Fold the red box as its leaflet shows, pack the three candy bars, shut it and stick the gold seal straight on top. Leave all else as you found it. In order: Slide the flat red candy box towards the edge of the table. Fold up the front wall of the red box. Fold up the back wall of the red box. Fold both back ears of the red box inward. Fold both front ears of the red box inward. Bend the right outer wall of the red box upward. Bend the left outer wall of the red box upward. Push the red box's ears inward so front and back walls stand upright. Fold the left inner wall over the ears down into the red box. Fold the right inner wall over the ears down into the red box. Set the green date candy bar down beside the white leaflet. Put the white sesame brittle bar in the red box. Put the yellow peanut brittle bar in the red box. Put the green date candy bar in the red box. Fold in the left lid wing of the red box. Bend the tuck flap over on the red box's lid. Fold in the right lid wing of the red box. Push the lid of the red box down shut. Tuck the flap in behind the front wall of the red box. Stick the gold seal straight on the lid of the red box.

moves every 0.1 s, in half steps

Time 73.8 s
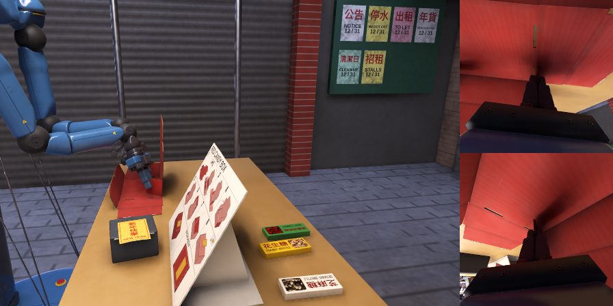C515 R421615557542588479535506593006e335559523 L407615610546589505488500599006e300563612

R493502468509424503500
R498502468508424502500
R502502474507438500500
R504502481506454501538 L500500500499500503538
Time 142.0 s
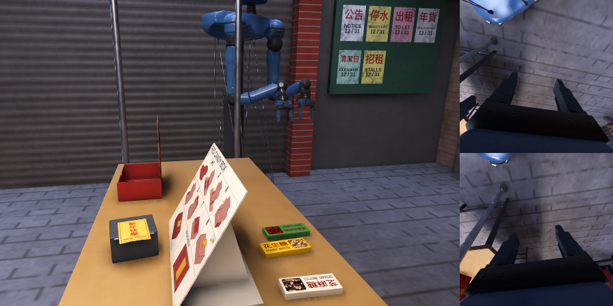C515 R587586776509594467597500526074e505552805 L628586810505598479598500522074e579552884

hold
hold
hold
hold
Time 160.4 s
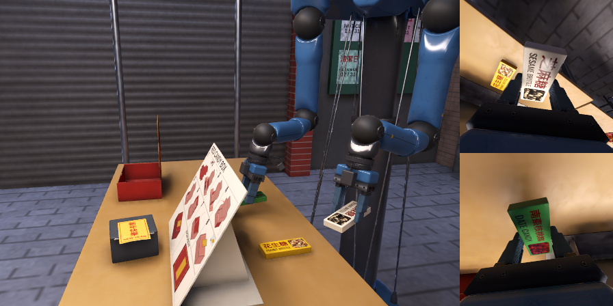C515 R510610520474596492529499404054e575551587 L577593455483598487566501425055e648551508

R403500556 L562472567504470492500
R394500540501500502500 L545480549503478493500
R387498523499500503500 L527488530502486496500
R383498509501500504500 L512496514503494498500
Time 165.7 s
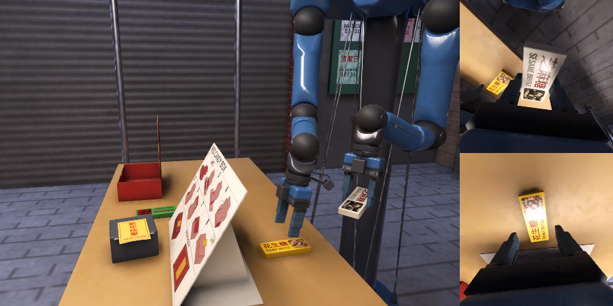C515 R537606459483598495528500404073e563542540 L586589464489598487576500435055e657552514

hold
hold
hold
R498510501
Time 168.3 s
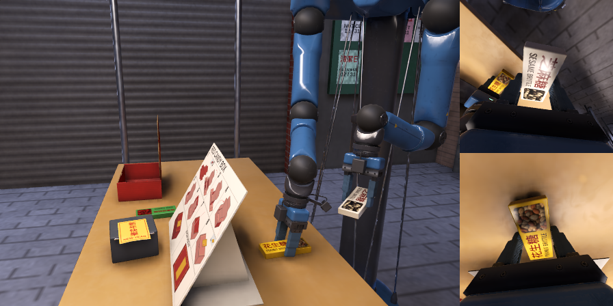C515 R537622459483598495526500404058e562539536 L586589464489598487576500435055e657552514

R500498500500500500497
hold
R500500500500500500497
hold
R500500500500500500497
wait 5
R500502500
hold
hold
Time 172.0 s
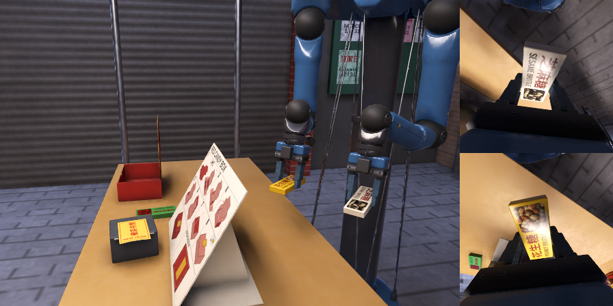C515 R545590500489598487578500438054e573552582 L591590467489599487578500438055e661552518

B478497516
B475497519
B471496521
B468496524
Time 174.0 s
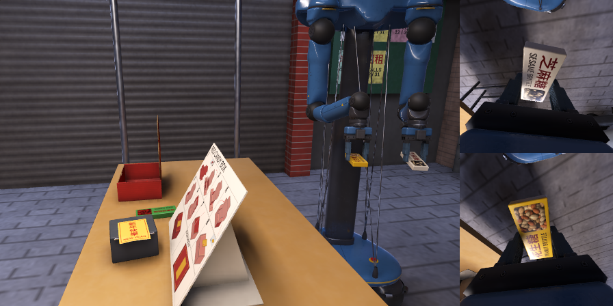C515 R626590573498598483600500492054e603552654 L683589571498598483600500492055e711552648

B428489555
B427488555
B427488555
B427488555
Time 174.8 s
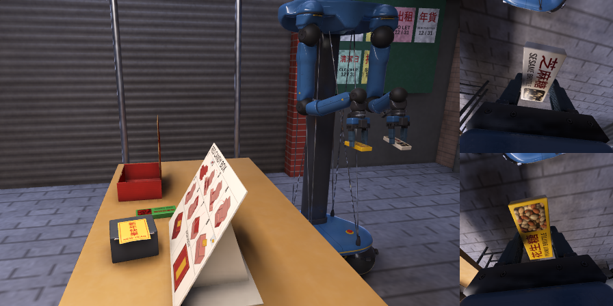C515 R649590633504598483597500526054e600552701 L703589650504598483597500526055e704552732

B429488554
B430489553
B431490552
B433490551
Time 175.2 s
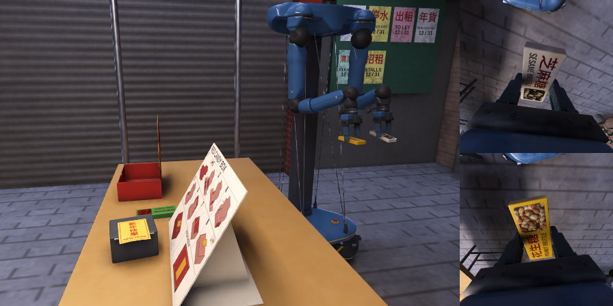C515 R652590664507598484591500541054e592552723 L702589689507598484591500541055e690552771

B435490549
B437490548
B438491547
B440491545
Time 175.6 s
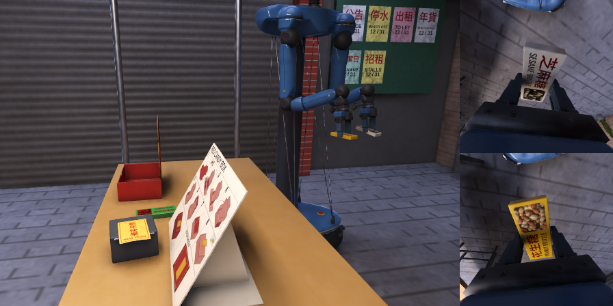C515 R651590691509598485584500554054e583552741 L697589724509598485584500554055e672552803

B442492543
B445492542
B448493540
B451493537
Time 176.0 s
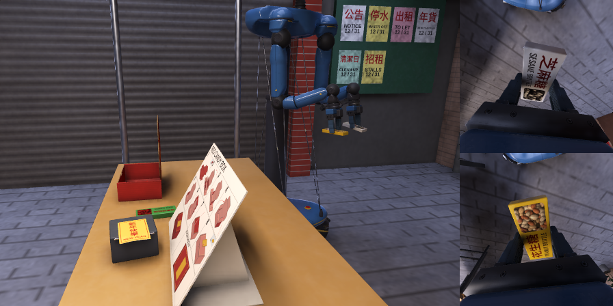C515 R647589715511598486576500565054e572552756 L688589753511598487576500565055e653552829

B454493535
B457494532
B460495530
B463495528
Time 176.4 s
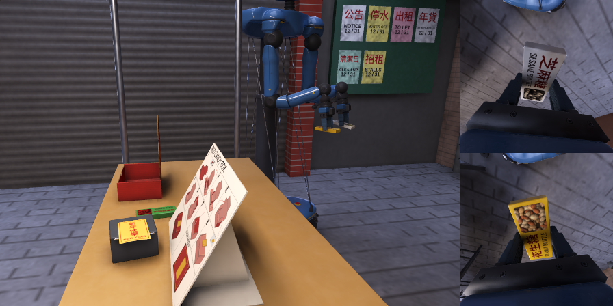C515 R641590732513598488570500572054e563552766 L678589774512598488570500572055e636552847

B467496525
B471497522
B475497519
B478497517
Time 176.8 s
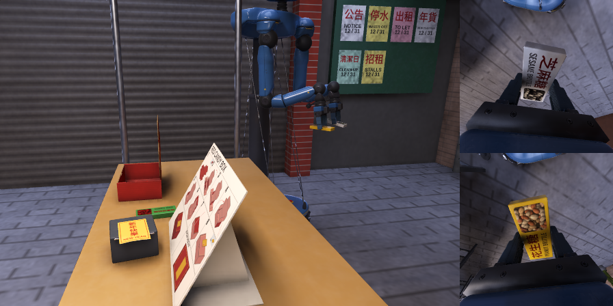C515 R637590744513598488565500576054e556552773 L671589788513598489565500576055e623552859

B482498514
B486498510
B490499507
B493499505
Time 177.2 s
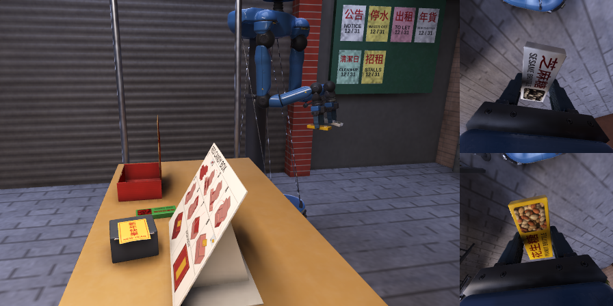C515 R634589749514598489562500578054e552552776 L667589794514598489562500578055e616552864

hold
B498500501
B495499503
B490498506
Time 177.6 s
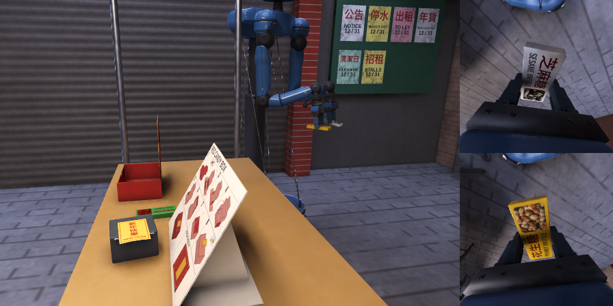C515 R634590749513598489562500579054e551552776 L667590795513599489562500579055e614552865

B486497508
B482496509
B478495511
B474495514
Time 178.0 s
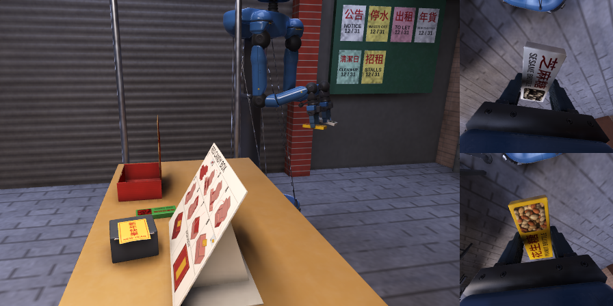C515 R628590756514598489559500581054e546552779 L659589803514599490559500581055e606552870

B471494516
B468493518
B465492520
B461491522
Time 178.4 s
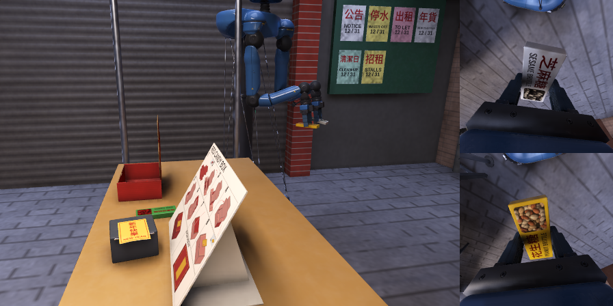C515 R619590766514598490554500584054e536552784 L647590814514599491554500584055e591552878

B458490524
B454490526
B452489527
B449488529
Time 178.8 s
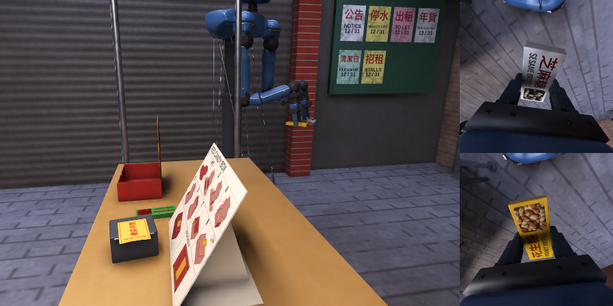C515 R605590779515598491547500588054e521552791 L629589830515599492547500588055e569552888

B446488531
B443487532
B441486533
B439486534
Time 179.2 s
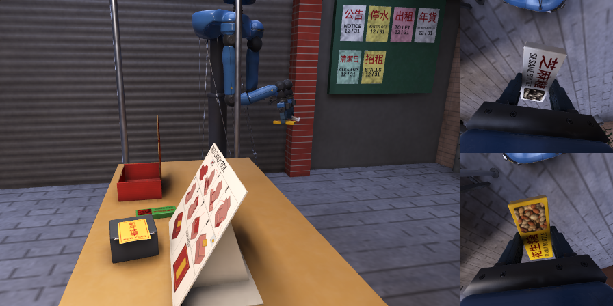C515 R586590794516598493538500592054e501552796 L605589847516599493538500592055e539552898

B437485535
B435485536
B433484538
B432484539
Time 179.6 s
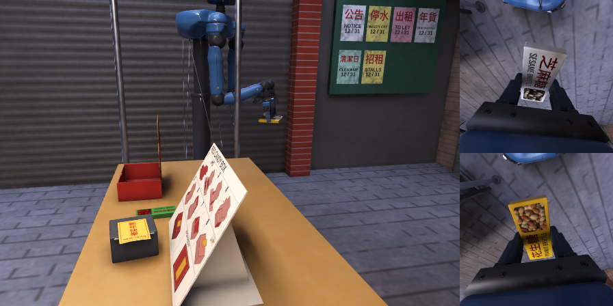C515 R562590808517598495527500596054e478552801 L575590863516599495528500596055e505552907

B431483539
B430483539
B429483540
B429483540
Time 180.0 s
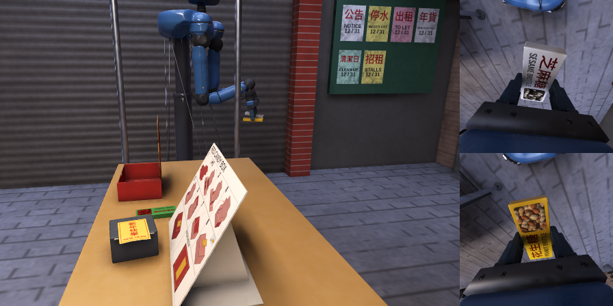C515 R535590820517598497515500599054e453552803 L541589876517598497515500599055e466552911

B428483540
B428483541
B428483541
B428482540
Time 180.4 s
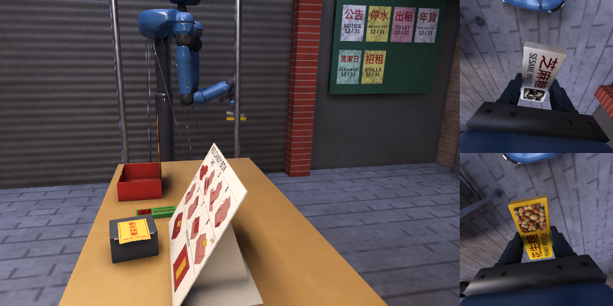C515 R507590830518598499503500600054e428552802 L506589886517598499503500600055e427552911

B428483540
B429483540
B431483539
B431483539
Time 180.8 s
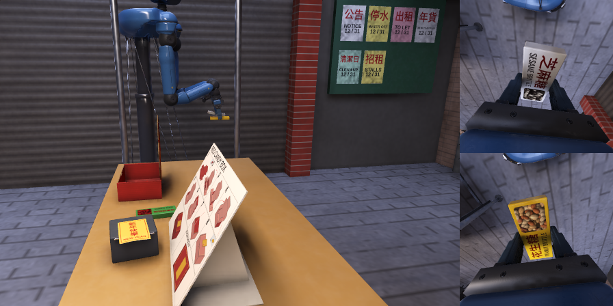C515 R478590835518598501490500600054e402552798 L469589890517598501491500600055e388552905

B433484538
B435485537
B436485536
B437485535
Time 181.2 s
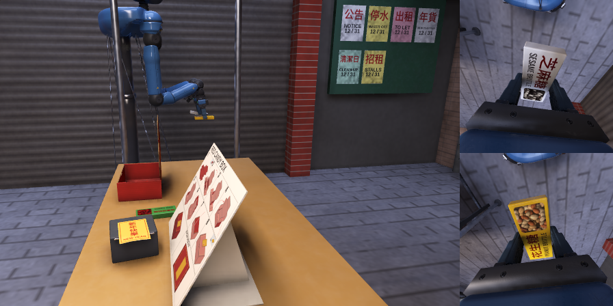C515 R450590836517598503479500598054e380552791 L436589891517598503479500598055e353552896

B439486534
B442487533
B445487531
B447488530
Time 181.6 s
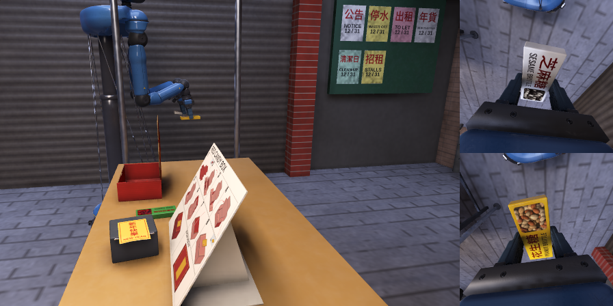C515 R426589835517598505469500595054e360552782 L407589888517598505470500595055e323552885

B450489528
B453489527
B456490525
B459491523
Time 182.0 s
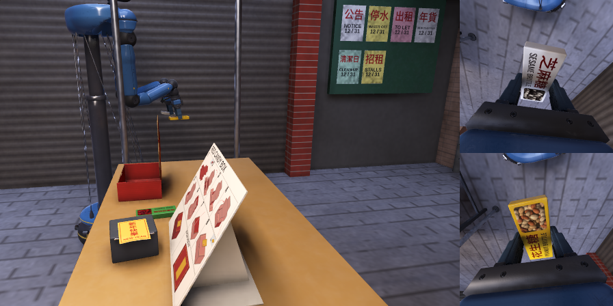C515 R407590832516598507462500592054e345552774 L383589883516598507462500592055e299552873

B462492521
B465492519
B469493517
B473494515
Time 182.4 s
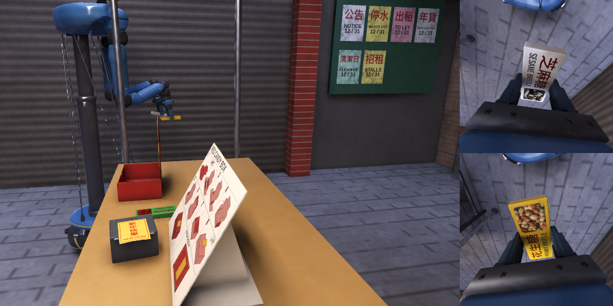C515 R394589829516598507456500590054e334552767 L367589879516598508457500590055e283552863

B477495514
B480496512
B484497509
B488498506
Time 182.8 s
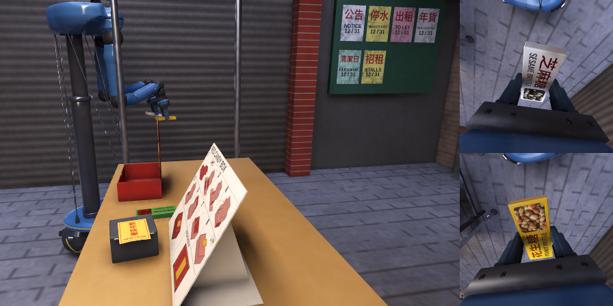C515 R386590827516598508453500589054e328552763 L358589876515598508454500589055e273552857

B492498504
B495499503
hold
hold
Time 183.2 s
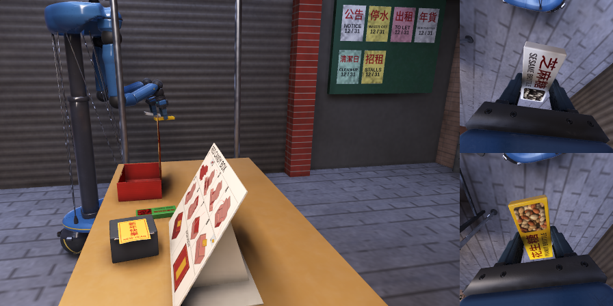C515 R385590827516598508453500588054e327552762 L356589875515598508453500588055e271552856

hold
hold
hold
hold
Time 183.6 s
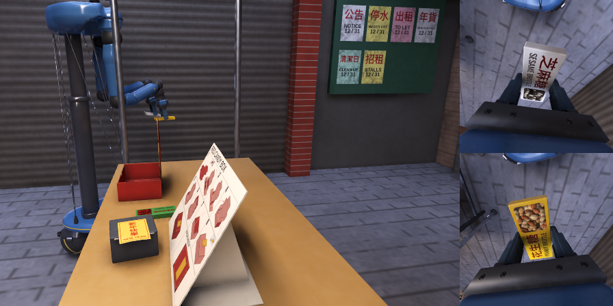C515 R385590827516598508453500588054e327552762 L356589876515598508453500588055e271552856

hold
B497498501
B494496501
B491494502
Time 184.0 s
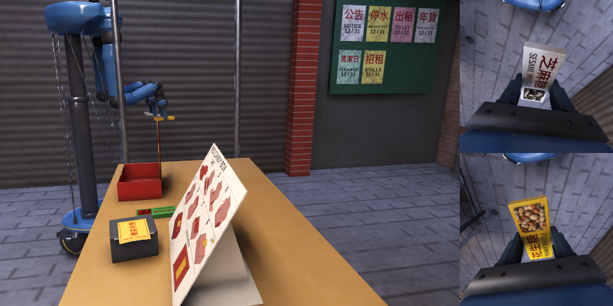C515 R384590826515598508453500588054e326552761 L355590874515599508453500588055e270552854

B488492502
B484489503
B482487503
B479485504
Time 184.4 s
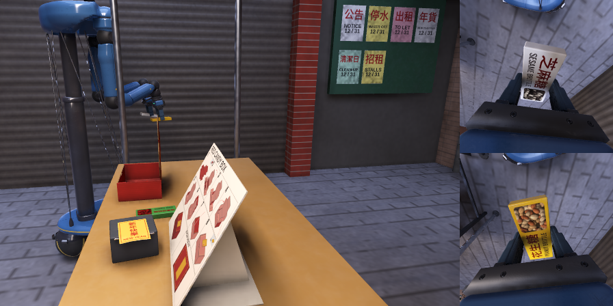C515 R380590819516598508452500588054e323552754 L350589867515598508452500588055e266552847

B477484505
B474482506
B471480506
B469479506
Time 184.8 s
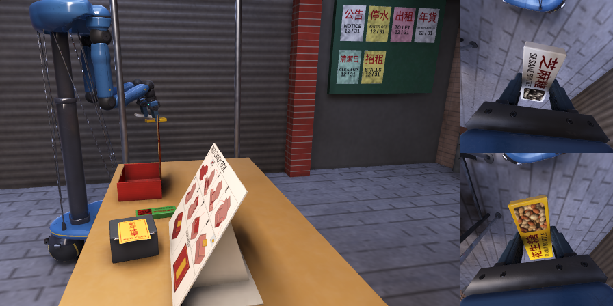C515 R373590808515598508450500587054e317552743 L342590855515599508450500587055e259552834

B467477506
B464475507
B462474508
B460473508
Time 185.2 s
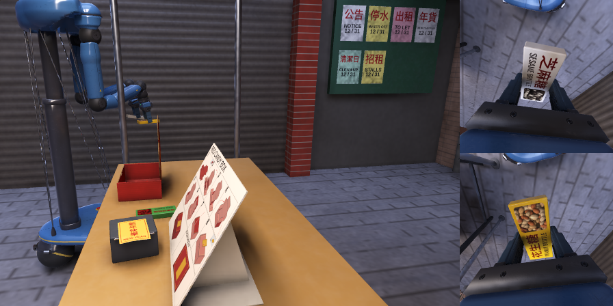C515 R363590792515598509448500586054e310552726 L332589839515599509449500586055e250552817

B459471508
B457470509
B456469509
B454468509
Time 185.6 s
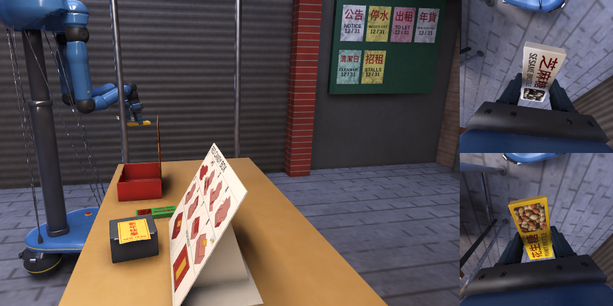C515 R353590773515598509446500584054e301552706 L321589819515598509446500584055e239552795

B453467509
B452466510
B451466510
B450466510
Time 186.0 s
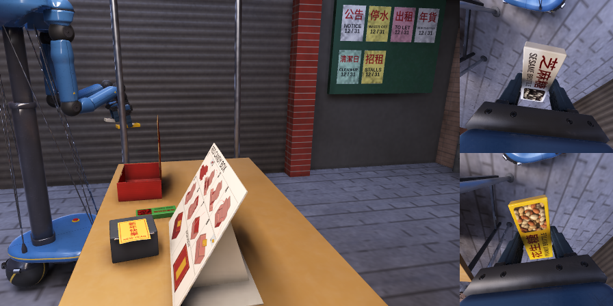C515 R342590751515598510443500583054e293552683 L308589796514598510444500583055e227552770

B450465510
B450465510
B450465510
B450465510
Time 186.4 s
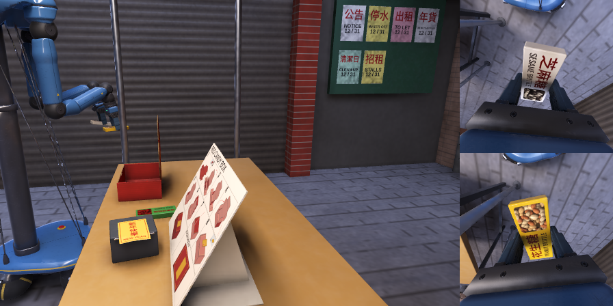C515 R331590729514598510441500581054e284552659 L296589773514598510441500581055e216552744

B451465510
B451466510
B452467509
B452467509
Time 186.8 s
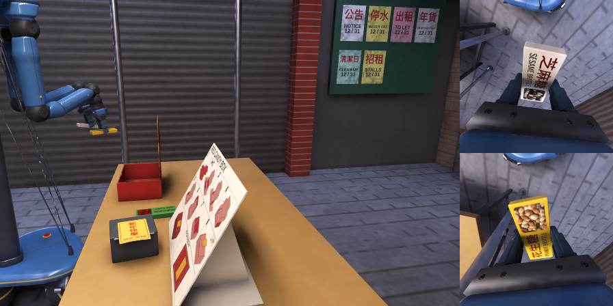C515 R322590706514598511439500579054e276552635 L285589749514598511439500579055e206552718

B453468509
B455468509
B457469509
B458471509
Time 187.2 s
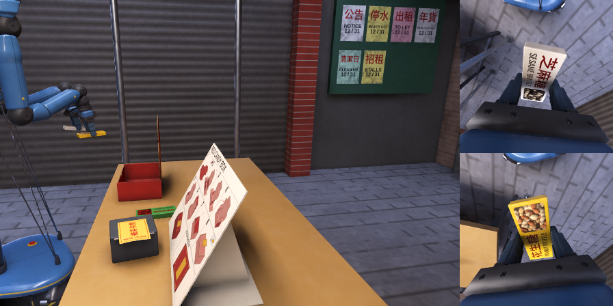C515 R313590685514598511436500577054e270552613 L275589727513598511437500577055e197552694

B459472508
B461473508
B464475507
B466476507
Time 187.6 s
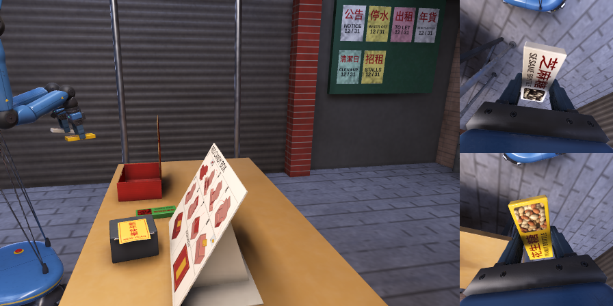C515 R306590668514598511435500576054e265552594 L268589709513598511435500576055e190552673

B468478506
B470479506
B472481506
B475483505
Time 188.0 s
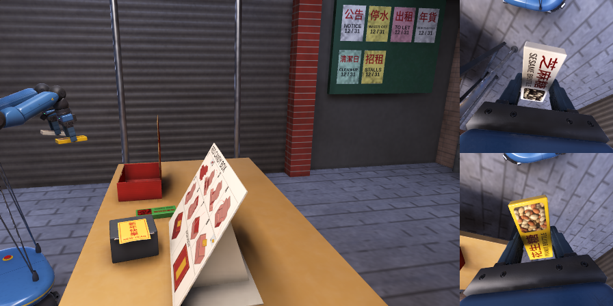C515 R302590654513598512433500574054e261552579 L262589694513598512433500575055e185552657

B478485504
B481487504
B484489504
B487491503
